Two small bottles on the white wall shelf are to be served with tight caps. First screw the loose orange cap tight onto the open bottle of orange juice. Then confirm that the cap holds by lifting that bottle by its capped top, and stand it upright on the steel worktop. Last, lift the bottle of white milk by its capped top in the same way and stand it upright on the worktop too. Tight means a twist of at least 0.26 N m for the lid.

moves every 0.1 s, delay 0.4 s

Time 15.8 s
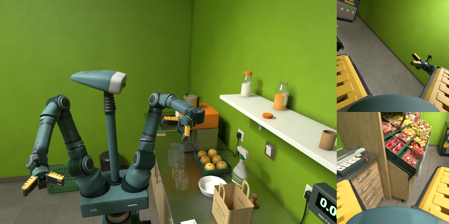C519 R383642431558507419420492441087e352592541 L508599475435507424428461558087e487596579

hold
R500498500 L500498500
R500492500e500493500 L500492500e500493500
R500485500e500484499 L500485500e500484500
R500478500e500478500 L500478500e500478500
R500475500e500479503 L500475500e500478500
R500473500e500479504 L500474500e500478500
R500476500e500478501 L500476500e500478500
R500478500e501478500 L500477500e500478500
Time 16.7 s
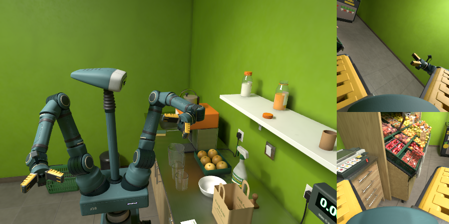C519 R383637431558507419420491441087e353589542 L508594475435507424428461558087e487593579

R500479500e500478500 L500478500e500478500
R500480500e500479499 L500480500e500479500
R500480500e500479500 L500480500e500479500
R500480500e500479500 L500480500e500479500
R500479500e500479500 L500479500e500479500
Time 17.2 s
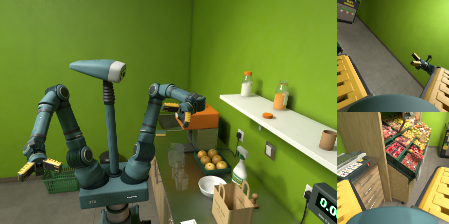C519 R383624431558507419420492441087e353578542 L508581475435507424428461558087e487582579

R500481500e500479499 L500481500e500479501
R500485500e499478496 L500485500e500479501
R500493500e499486496 L500493500e500487501
hold
hold
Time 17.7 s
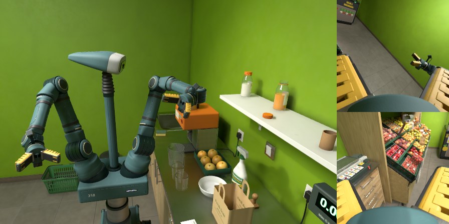C519 R383614431558507419420492441087e353567542 L508571475435507424428461558087e487571579

hold
hold
L506502501500497499500
L513505502501493498500
L526511505502487496500
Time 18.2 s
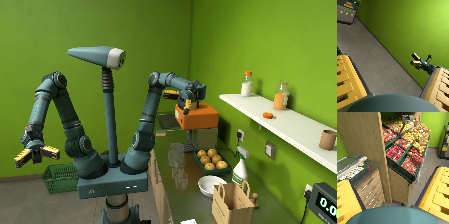C519 R383611431558507419420492441087e352561541 L508568475435507424428461558087e487565579

L538516507502481495500
L547520509503476494500
L554523510505472493500
L556524511506471492500
L555521510506471493472
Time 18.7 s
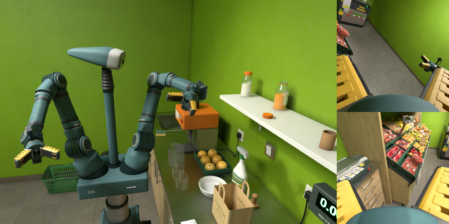C519 R383611431558507419420492441087e352561541 L516571476446511416420463547087e486566580

L553516510506470494500
L548510509504470495500
L544503509502470495500
L540497509501470495500
L538494509501469494500
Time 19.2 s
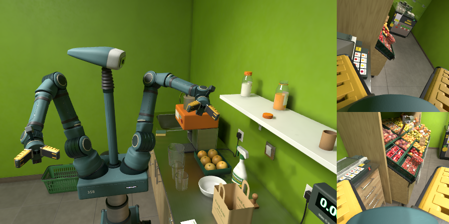C519 R383611431558507419420492441087e352561541 L543582481494522403404472500087e480564580

L538493509501469494500
L537493508502470494500
L537493508503470495500
L537492508503469495500
L536492508503469495500
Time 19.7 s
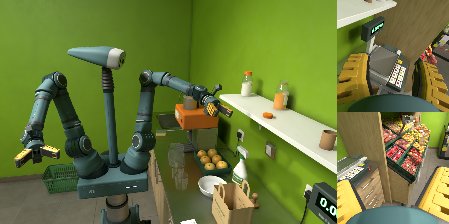C519 R383611431558507419420492441087e352561541 L566582486547523415416482449060e475563577

L537492508503470495500e514493469
L538493508504470496500e522495470
L534494507504472497500e526498473
L528495506504476497500
L520496504503482498500
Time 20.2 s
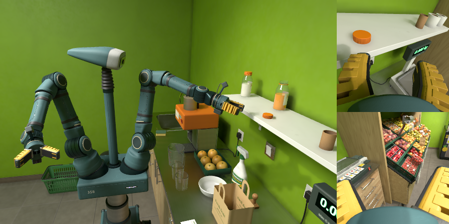C519 R383611431558507419420492441087e352561541 L585579491585521452453492412060e475559566

L512497502502489499500
L505498501
hold
hold
hold
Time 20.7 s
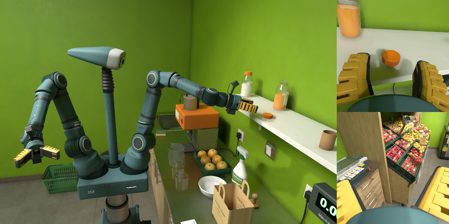C519 R383611431558507419420492441087e352561541 L600576494598518491491500400060e487558553

L504502499
L509505498
L517509497500499500500
L524511496
L527513496
L526512497
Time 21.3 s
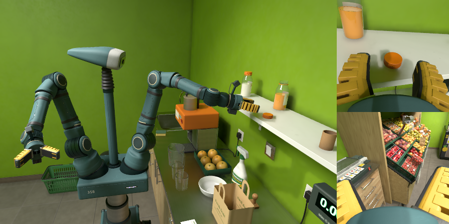C519 R383611431558507419420492441087e352561541 L601576494598518494494500400060e489558552

L521509498
L515506499
L508504500
L504502500
hold
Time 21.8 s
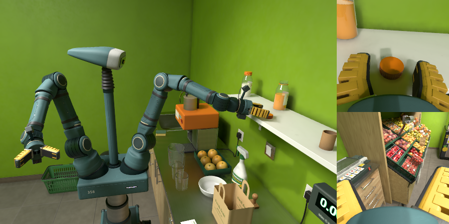C519 R383611431558507419420492441087e352561541 L612582492598518495495500400060e498560546

hold
hold
L500500500500500500460
L500500500499500500460
L500500500500500500460
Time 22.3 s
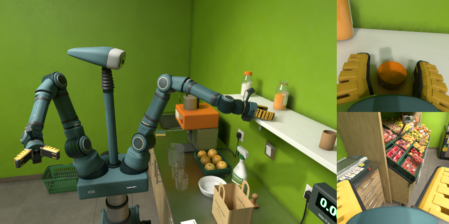C519 R383611431558507419420492441087e352561541 L617584492598518495494500400060e502562544

L500500500500500500460
L500500499500500500460
hold
L500498500
L499494501
L497486503
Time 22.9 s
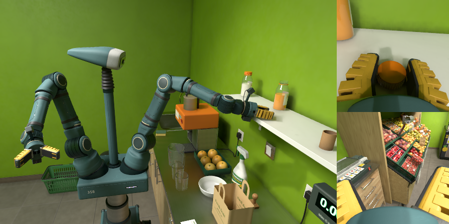C519 R383611431558507419420492441087e352561541 L617583492598518495494500400040e502562544

L496477508500499500500
L497469516500497499500
L499464525500495500500
L502463531500494500500
L505462535500493500500
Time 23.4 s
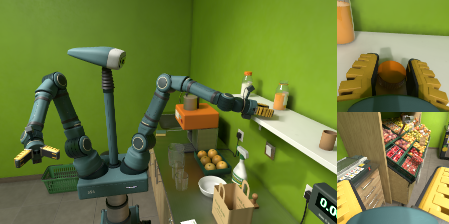C519 R383611431558507419420492441087e352561541 L616580492598518495495500400040e501561545

L510464534500492500500
L517463532500491500500
L522466527500491499500
L523470522500492499500
L520476517500493499500
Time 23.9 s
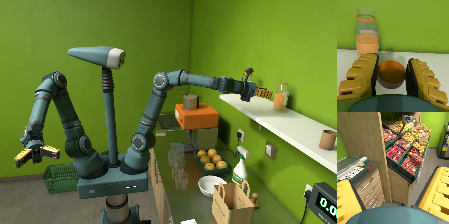C519 R383611431558507419420492441087e352561541 L617561507598518504504500400040e497560547

L514483511500495500500
L507491506
hold
hold
hold
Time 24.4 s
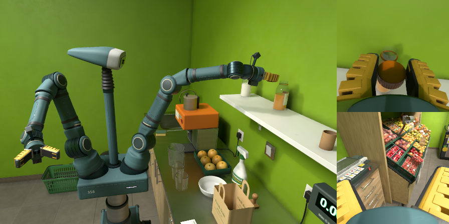C519 R383611431558507419420492441087e352561541 L628546519597518518518499402040e506563543

L504500500
L508500501
L516500503
L522500504
L525501504
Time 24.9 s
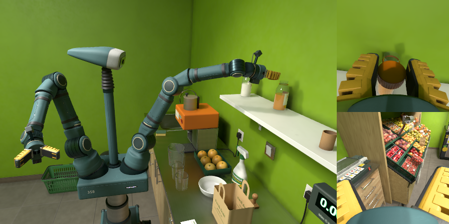C519 R383611431558507419420492441087e352561541 L629544520597518519519500402040e508565541

L525502504
L521502504
L515503503
L509502502
L505501501
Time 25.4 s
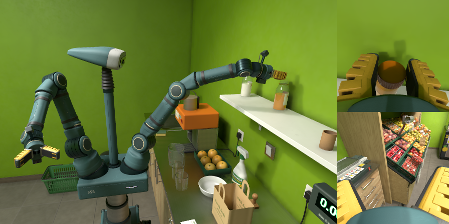C519 R383611431558507419420492441087e352561541 L639544521596518519519500402040e517570537

hold
hold
hold
L499501500
L500503501
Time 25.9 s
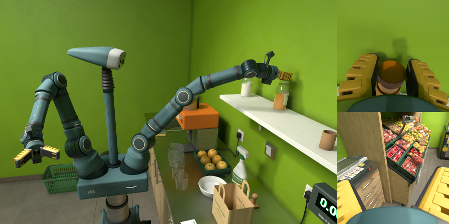C519 R383611431558507419420492441087e352561541 L645545522597518519519500402040e526576533

L500505501
L500506501
L500505500
L500504500
L500504500
L500504500
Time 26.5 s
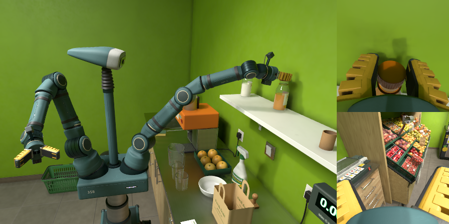C519 R383611431558507419420492441087e352561541 L645547523597518519519500402040e525575534

L500504500
L500504500
L500500500
hold
hold
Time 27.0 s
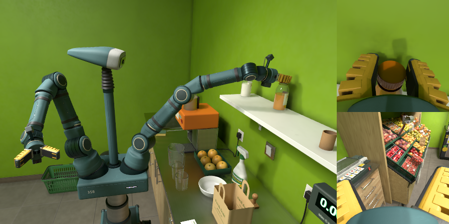C519 R383611431558507419420492441087e352561541 L645549523597518519519500402040e523574535

hold
hold
hold
hold
L500500499
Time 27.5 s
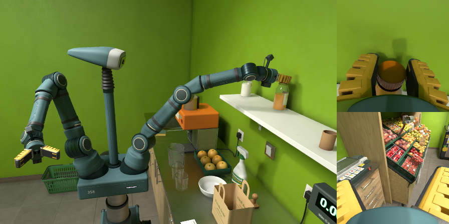C519 R383611431558507419420492441087e352561541 L645549523597518519519500402040e523574535

hold
hold
L500500500
hold
hold
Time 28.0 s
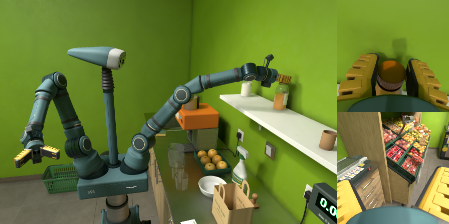C519 R383611431558507419420492441087e352561541 L645549523597518519519500402040e523574535

L500500500500499500534
hold
hold
hold
hold
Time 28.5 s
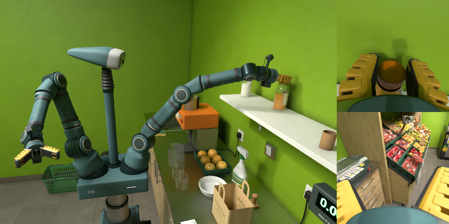C519 R383611431558507419420492441087e352561541 L645549523597518519519500402040e523574535

hold
hold
hold
L500502500500500500509
L500505500500500499500
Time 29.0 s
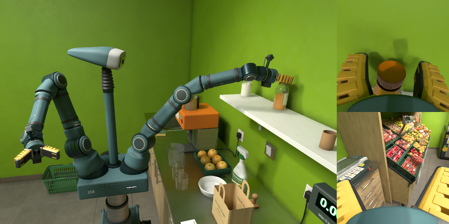C519 R383611431558507419420492441087e352561541 L645549523596518520520500402070e523574534

L501511500501499498500
L501519500501497497500
L501526500501496496500
L501531501501496495500
L501531500502496495500
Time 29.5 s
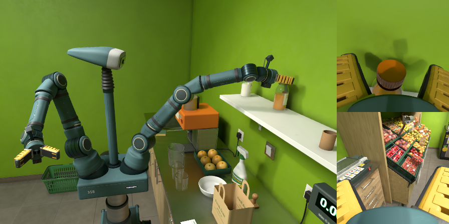C519 R383611431558507419420492441087e352561541 L645550523597517520520500402080e523574535

L501529500502496495500
L501522500501497496500
L501516500500498497500
L501508501
L500503500500499500500
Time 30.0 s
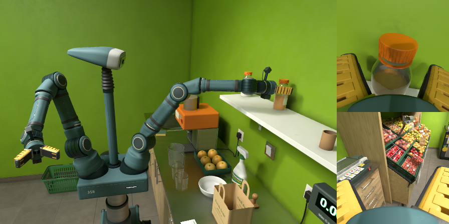C519 R383611431558507419420492441087e352561541 L645563523596509526526500404080e519571536

L500501500
hold
hold
L500500501500500500460
L500500500500500500460
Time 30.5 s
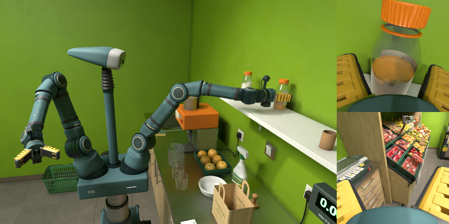C519 R383611431558507419420492441087e352561541 L646570523595505530530500404080e519571535

L500499500500500500460
hold
L500500500
L500500500500500500460
L500500500500500500490
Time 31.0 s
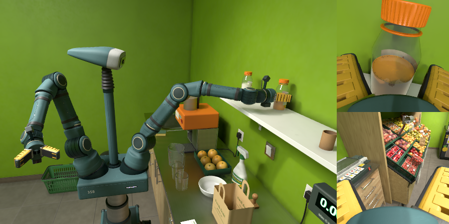C519 R383611431558507419420492441087e352561541 L646571523595505530530500405080e519571535

L500500500500500500490
R500500499499500502500 L500498500500500500490
R500500497497499506500 L499495500
R501500493493498514500 L495489498500501500500
R501500488489497524500 L488484495500503500500
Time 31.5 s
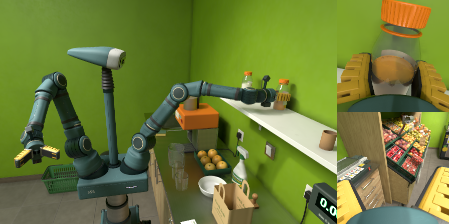C519 R383611431558507419420492441087e352561541 L646570523595505530530500405056e519571535

R501500485485496532500 L477484490500505500500
R501500482482494539500 L465487485500508500500
R501500480481492541500 L456491481500511500500
R500499480481490541500 L449495477500513500500
R501499480481489541500 L446498475500513501500
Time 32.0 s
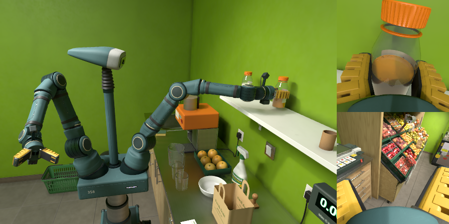C519 R383611427558513420427464441087e352560539 L643566521596505527527500404056e517570536

R502499480481487542500 L445499475500513501500
R502500480482485541500 L447499476500513500500
R502500480482484540500 L447499475500514500500
R501500480482483539500 L448501476500515500500
R501499480483481538500 L450504477500516500500
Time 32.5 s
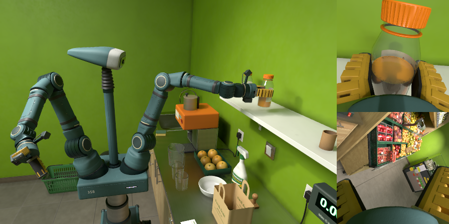C519 R384611417556530423487411456087e352560532 L618563511600505507507500400056e498561549

R501499480483479539500 L453509477500520501500
R502500480484478538500 L458515478500524501500e478505527
R503500482485477537500 L463519480500526500500
R506500485485475537500 L464523480500529500500
R512501494486474536500 L465525480500530500500
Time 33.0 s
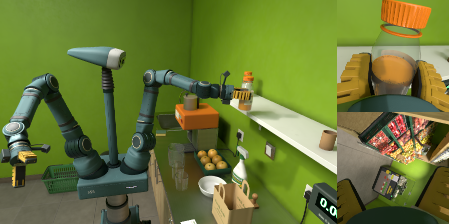C519 R385610406552546428561421494087e351560522 L590564498598505480480500402056e482559564

R520501505488473535500 L466525481500530501500
R528501517490472534500 L466525482501529501500
R534503526491471533500 L465525481501530500500
R536504531493471531500 L466524481500529500500
R539503533495469531500 L465525480500530500500
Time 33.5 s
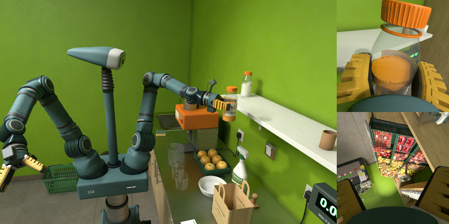C519 R388611399547562437588478543087e350561511 L571574488578504437437500422056e479565583

R539503533496467530500 L464525481500530500500
R539504532497466528500 L464525481500530500500
R538503532498465526500 L464527483501529500500
R539503533499464525500 L462530484501529500500
R539503532500464522500 L461533488500529500500
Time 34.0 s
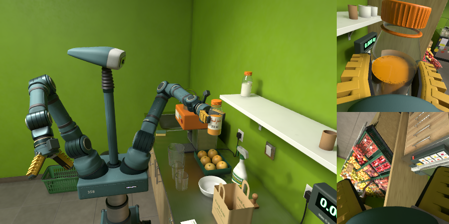C519 R407612414536579451548529582087e352560513 L552587479535505407406500465056e499584601

R539503532501462521500 L459536490500529500500
R539503533502461520500 L459539491500529500500
R538503532504461518500e516507466 L459539492501529500500
R539504533505460517500 L458540492501529500500e536532475
R539504531506460515500 L458540492501529500500e535529470
